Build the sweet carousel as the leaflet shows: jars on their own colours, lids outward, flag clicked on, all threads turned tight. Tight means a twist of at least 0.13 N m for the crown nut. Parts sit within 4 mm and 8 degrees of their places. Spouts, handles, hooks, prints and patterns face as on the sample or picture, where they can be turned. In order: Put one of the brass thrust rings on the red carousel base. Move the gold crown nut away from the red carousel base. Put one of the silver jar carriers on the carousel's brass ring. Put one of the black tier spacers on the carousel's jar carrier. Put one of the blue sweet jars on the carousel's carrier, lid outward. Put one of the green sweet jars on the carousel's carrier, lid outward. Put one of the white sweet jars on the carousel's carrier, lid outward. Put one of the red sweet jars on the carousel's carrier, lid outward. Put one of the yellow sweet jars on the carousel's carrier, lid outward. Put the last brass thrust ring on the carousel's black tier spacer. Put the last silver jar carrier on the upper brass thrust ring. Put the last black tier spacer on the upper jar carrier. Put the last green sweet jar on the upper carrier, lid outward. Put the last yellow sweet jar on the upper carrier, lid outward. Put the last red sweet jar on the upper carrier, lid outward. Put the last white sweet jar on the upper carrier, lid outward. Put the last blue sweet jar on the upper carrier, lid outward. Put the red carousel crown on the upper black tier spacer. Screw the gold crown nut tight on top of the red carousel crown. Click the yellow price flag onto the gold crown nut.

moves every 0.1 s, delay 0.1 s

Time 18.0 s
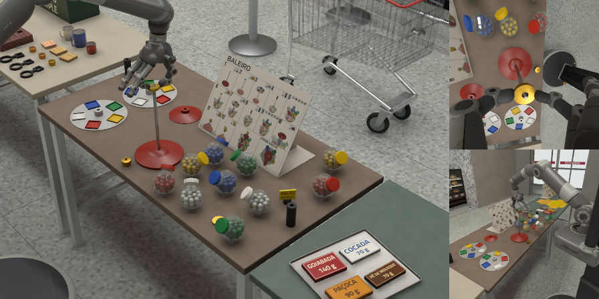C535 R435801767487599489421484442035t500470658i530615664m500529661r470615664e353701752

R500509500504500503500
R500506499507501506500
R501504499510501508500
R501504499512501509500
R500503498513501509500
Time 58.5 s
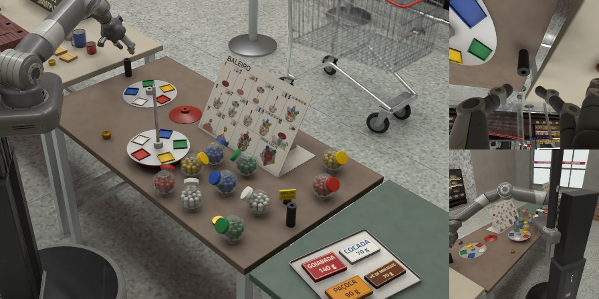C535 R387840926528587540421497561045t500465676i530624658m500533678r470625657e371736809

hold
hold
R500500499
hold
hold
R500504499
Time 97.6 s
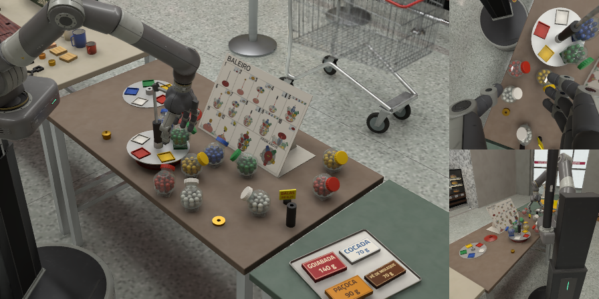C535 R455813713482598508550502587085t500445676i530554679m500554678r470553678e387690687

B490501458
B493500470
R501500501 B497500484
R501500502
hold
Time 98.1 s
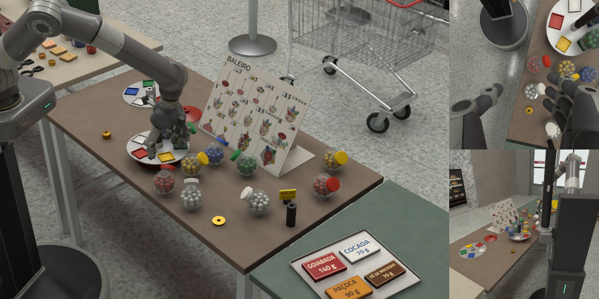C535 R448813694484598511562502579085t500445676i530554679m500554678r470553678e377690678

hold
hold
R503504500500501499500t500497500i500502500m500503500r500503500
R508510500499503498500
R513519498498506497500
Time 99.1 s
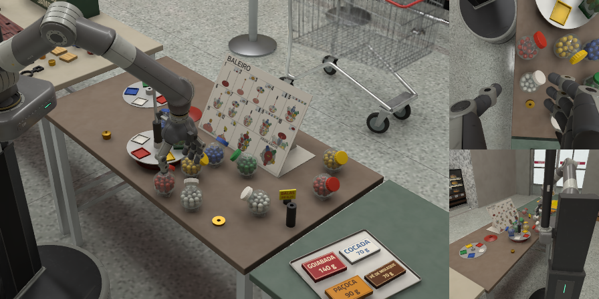C535 R461830693495600506576500566090t500442676i530555679m500556678r470555678e387700679

R515521498497506495500
R509512499498504496500
R504505500499502498500
hold
R500500500
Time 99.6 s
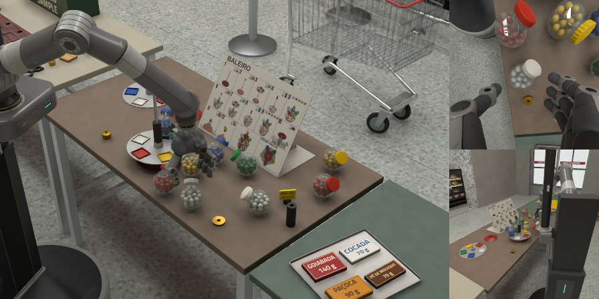C535 R469840692502600502582497557091t500442676i530555679m500556678r470555678e393706682

hold
hold
R500505500
R500512499
R500523499
R500532500500499500500
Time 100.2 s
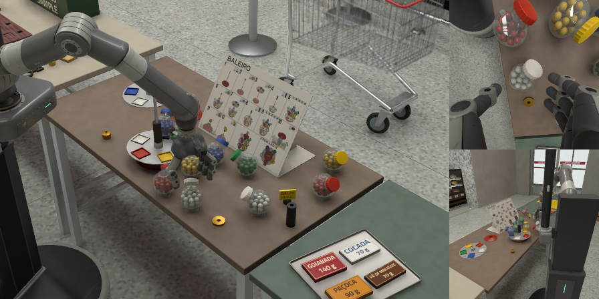C535 R469846692502600502582497557091t500442676i530555679m500556678r470555678e395710682

R500535500
R500533500
R500525500
R500515500
R500506500
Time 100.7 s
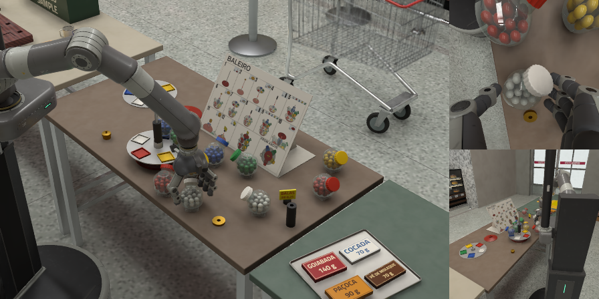C535 R469861692502600502582498557091t500442676i530556679m500556678r470555678e400720682

hold
hold
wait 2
Rt500505500i500496500m500496500r500495500
hold
Rt500505500i500496500m500496500
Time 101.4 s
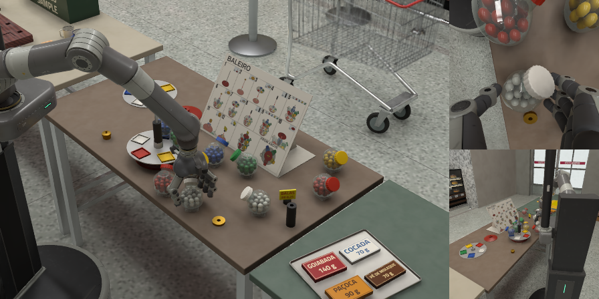C535 R469861692502600502582497557087t500444676i530554679m500555678r470553678e400720682

Rt500505500i500495500m500495500r500495500
Rt500505500r500495500
Rt500499500i500495500m500495500r500495500
Rt500498500i500495500m500495500r500495500
Rt500498500i500495500m500495500r500495500
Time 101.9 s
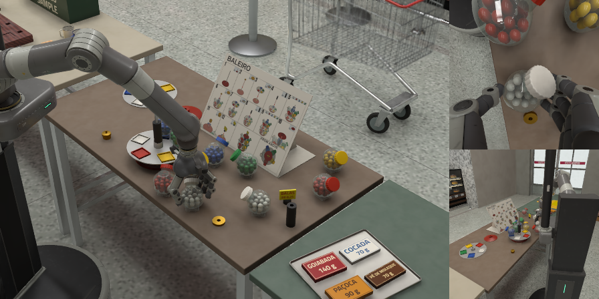C535 R469861692502600502582497557077t500448676i530547679m500548678r470546678e400720682

Ri500495500m500495500r500495500
Ri500495500m500500499r500495500
Ri500495500r500495500
Ri500494500r500495500
Ri500499500m500501500r500494500
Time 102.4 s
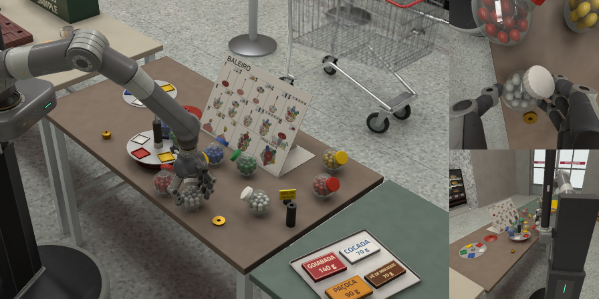C535 R469861692502600502582497557076t500447676i530540679m500546678r470538678e400720682

Rr500494499
Rr500494499
Rt500501500i500499499r500499500
Rt500510499i500494499m500495500r500496499
Rt500520498i500489498m500490499r500491498
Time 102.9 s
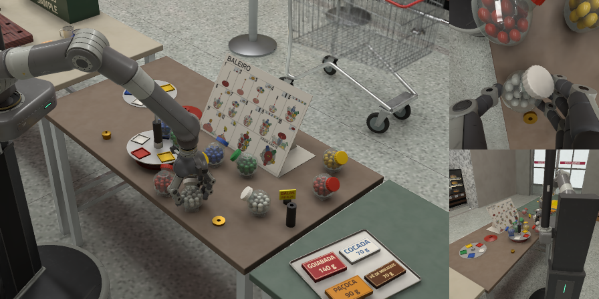C535 R469861692502600502582497557075t500448676i530539678m500546678r470534678e400720682

Rt500526496i500486498m500487499r500487497
Ri500487497m500488498r500487497
R500497500t500526495i500486497m500486498r500485496
R500492500
R500481500i500488498r500485497
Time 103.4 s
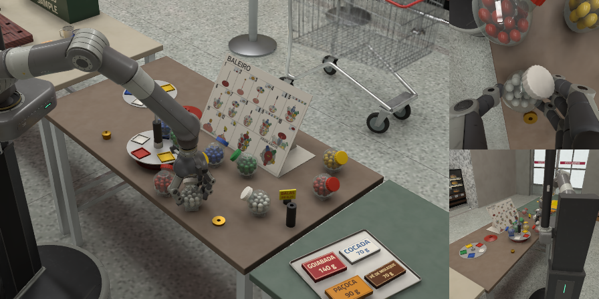C535 R469860692502600502582498557071t500450676i530536677m500544678r470533678e400719682

R500469500
R500458500
R498452501
R493453505500498500500e481469500
R483459513500494501500
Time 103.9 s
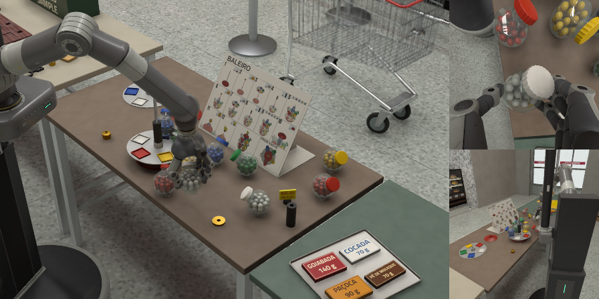C535 R467838693503600502581497558071t500450676i530536677m500544678r470533678e392704682

R473468523500491501500
R464477531500488501500
R458484535500487501500
R456489537500486502500
R456492537500486502500
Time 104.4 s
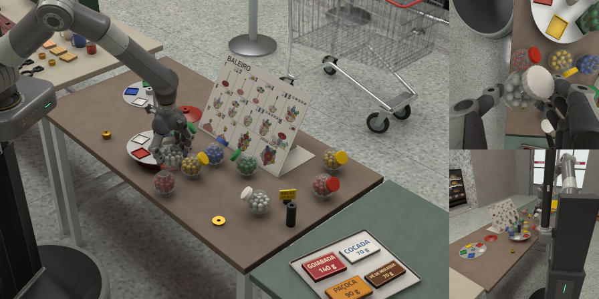C535 R447827709501600502566498575071t500450676i530536677m500544678r470533678e380688688

R457493537501486502500
R456492537501485502500
R456493537500485502500
R458495540500485501500
R461496543500485502500
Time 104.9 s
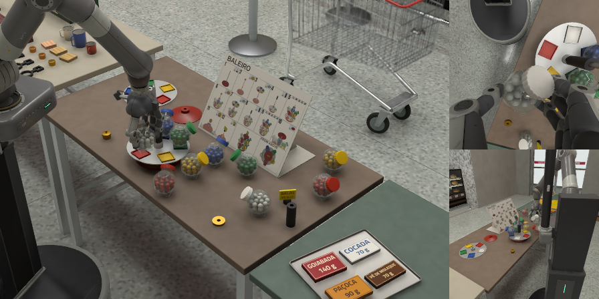C535 R423823731499600502542499591071t500450676i530536677m500544678r470533678e371677698

R466500546500484502500
R471504549500484502500e507502517
R481510551500484502500e518511519
R494517551501484501500e527518524
R505521551501485501500
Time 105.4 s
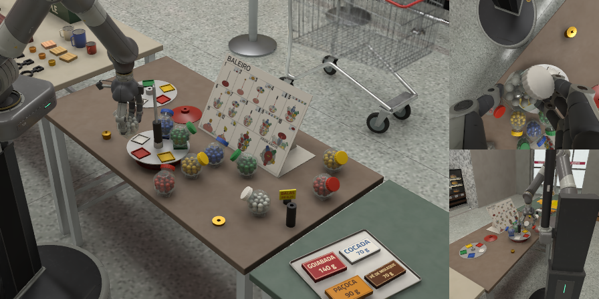C535 R411828758496600500512500599071t500450676i530536677m500544678r470533678e377680710

R513524549500487501500
R515525542500489501500
R512524532500492500500
R507520519501495500500
R503514508
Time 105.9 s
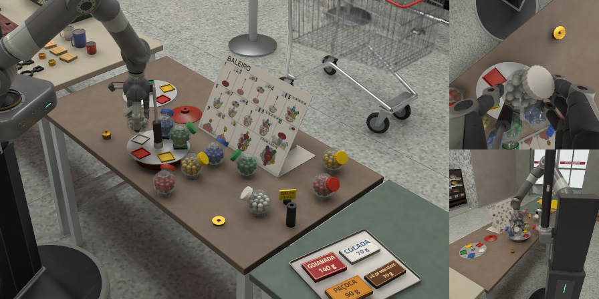C535 R417841778494600498494501600071t500450676i530536677m500544678r470533678e391694722

R501508501
R500502499500500499500
R500499500
hold
hold
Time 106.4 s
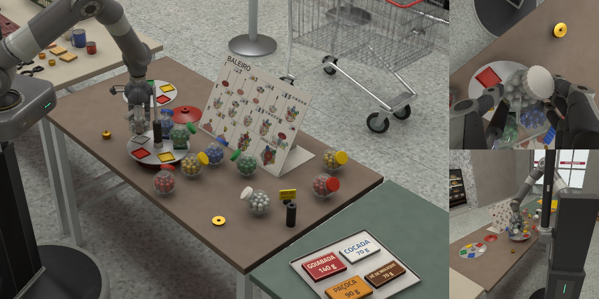C535 R417844779495600499493501600071t500450676i530536677m500544678r470533678e394697725

hold
R500503499500501500500
R501507499499502500500
R501509499499502499500
R500508499
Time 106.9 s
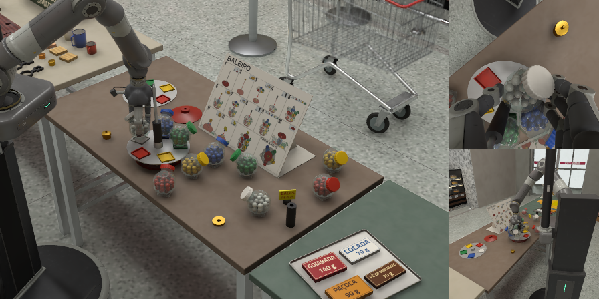C535 R418847779495600498495502600071t500450676i530536677m500544678r470533678e395699727

R499506500500501500500
R500504500
R500502500
R500500500
hold
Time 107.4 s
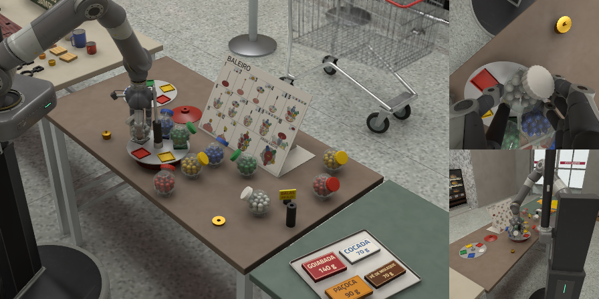C535 R417850779495600498496502600071t500450676i530536677m500544678r470533678e395701728

Ri500489499
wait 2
R500500499t500513498i500494499m500493499r500493498
Rt500500499i500500499m500499500r500499500
Rt500499500i500501500m500502500r500501500
R500500500t500498500i500503500m500503500r500503500
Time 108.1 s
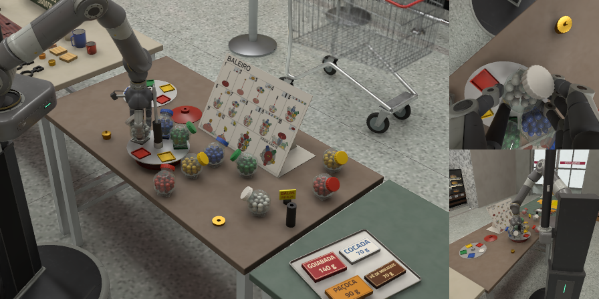C535 R417850779495600498496502600073t500448675i530537678m500544678r470533678e395701728

Rt500497500i500504500m500504500r500504500
Rt500493500i500513500m500508500r500513500
Rt500489500i500519500m500509500r500521500
Rt500493500i500514500
Rt500499500
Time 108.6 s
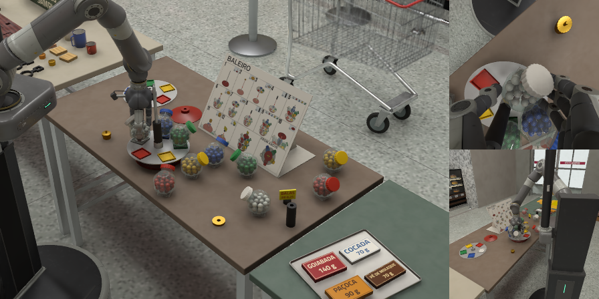C535 R417850779495600498496502600091t500440676i530553678m500554678r470550679e396701728

Rt500503500
Rr500501500
hold
hold
R499495500
R499488500
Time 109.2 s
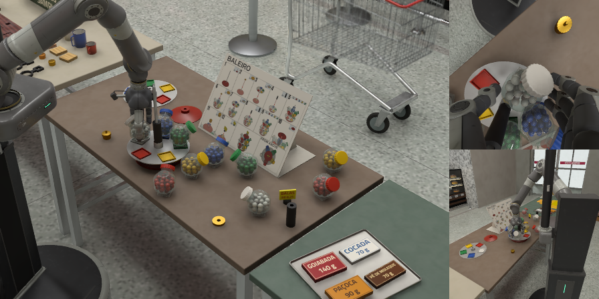C535 R417849779495600498496502600091t500441676i530556678m500555678r470556678e395700728

R500477500
R500469500
R500466500
R499468500
R500476499
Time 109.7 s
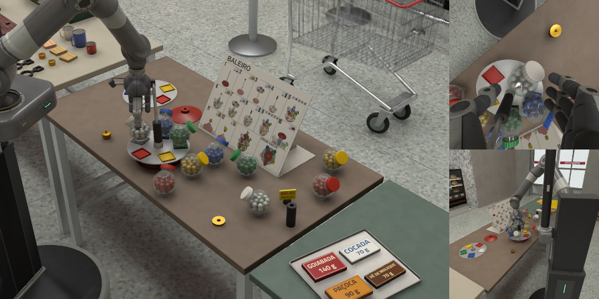C535 R417833779496600498496502600091t500441676i530556678m500555678r470556678e388690723

R499484498
R495489493500503500500
R490490486500507500500
R483492478500511500500
R480494474500513500500
